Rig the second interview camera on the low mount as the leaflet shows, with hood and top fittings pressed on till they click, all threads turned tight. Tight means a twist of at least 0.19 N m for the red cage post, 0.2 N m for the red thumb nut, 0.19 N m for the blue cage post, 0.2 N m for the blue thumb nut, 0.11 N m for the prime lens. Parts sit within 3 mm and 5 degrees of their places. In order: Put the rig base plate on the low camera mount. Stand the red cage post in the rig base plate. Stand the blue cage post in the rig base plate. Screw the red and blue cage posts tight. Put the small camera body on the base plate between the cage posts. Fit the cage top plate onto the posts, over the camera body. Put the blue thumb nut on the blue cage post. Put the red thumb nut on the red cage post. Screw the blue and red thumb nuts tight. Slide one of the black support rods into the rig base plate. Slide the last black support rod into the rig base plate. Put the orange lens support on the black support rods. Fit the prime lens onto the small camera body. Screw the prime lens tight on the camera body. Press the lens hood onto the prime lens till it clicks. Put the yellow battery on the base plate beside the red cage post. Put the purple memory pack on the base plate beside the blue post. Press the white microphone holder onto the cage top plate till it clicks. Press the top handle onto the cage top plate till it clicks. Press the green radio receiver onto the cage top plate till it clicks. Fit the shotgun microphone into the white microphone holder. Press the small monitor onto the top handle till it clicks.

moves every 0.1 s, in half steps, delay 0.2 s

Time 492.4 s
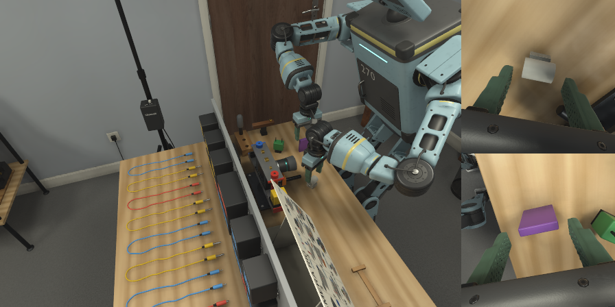C543 R560713503500600500405500470069e541628572 L557717451500600499427499432059e613665397

R500526500
R500516500500500500460
R500508500500500500460
R500502500500500500460 L500502500
R500500500500500500460
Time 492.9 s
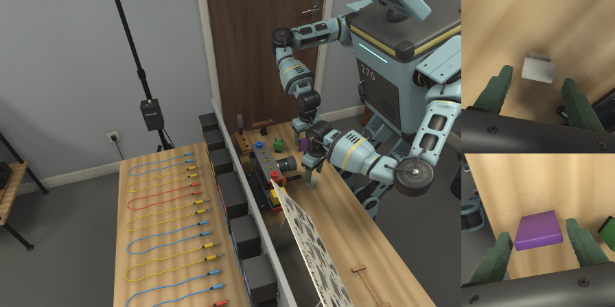C543 R560719503500600499405500470051e541632572 L557717450500600499427499432059e613665397

R500500500500500500490
R500500500500500500490
R500500500500500500490
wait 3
R500492500
R500482500
R498464500
R496450499
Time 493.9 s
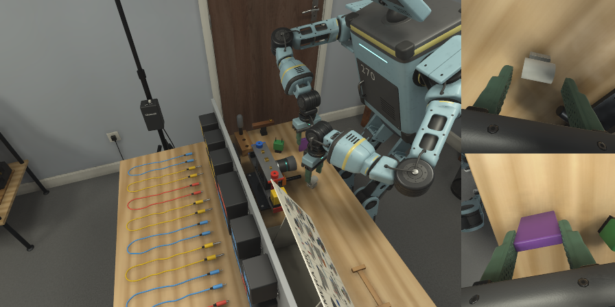C543 R560717503500600499405500470049e541631572 L557717450500600499427499432059e613665397

R484438498
R469434499
R444434494500502500500e501458513
R424440490500504500500e501464511
R407448483e501474502
